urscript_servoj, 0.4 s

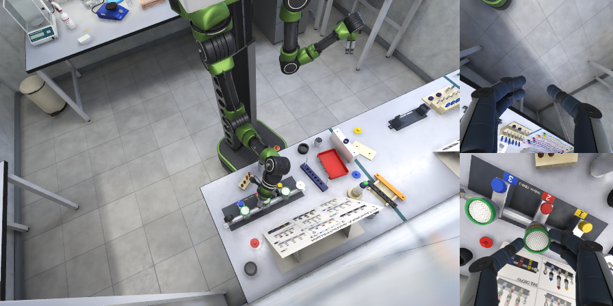R joints 13 13 101 -36 -94 -125, 533 -394 127, -1 -1 -100, -22 98 0, 37, tips 0 -28 145, 12 27 146, -12 27 146. L joints 51 -4 135 -40 -99 -125, 252 552 207, 9 18 -98, -51 86 11, 34, tips 0 26 145, 12 -25 146, -12 -25 146. Torso joints 658. Base. Camera 771 -664 1218, -42 25 -87, 66 75 -10
servoj([0.2326, 0.2300, 1.7669, -0.6240, -1.6340, -2.1835]) # right
rq_move(180) # right
set_thumb([0.000, -0.028, 0.145]) # right
set_index([0.012, 0.027, 0.146]) # right
set_middle([-0.012, 0.027, 0.146]) # right
servoj([0.8932, -0.0688, 2.3511, -0.6916, -1.7305, -2.1896]) # left
rq_move(186) # left
set_thumb([0.000, 0.026, 0.145]) # left
set_index([0.012, -0.025, 0.146]) # left
set_middle([-0.012, -0.025, 0.146]) # left
set_torso([0.658])
set_base([0.000, 0.000, 0.0000])

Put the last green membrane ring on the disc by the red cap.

servoj([0.2381, 0.2271, 1.7511, -0.6094, -1.6185, -2.1806]) # right
rq_move(209) # right
set_thumb([0.000, -0.020, 0.143]) # right
set_index([0.012, 0.020, 0.145]) # right
set_middle([-0.012, 0.020, 0.145]) # right
set_index([0.012, -0.026, 0.146]) # left
set_base([0.000, 0.000, -0.0001])
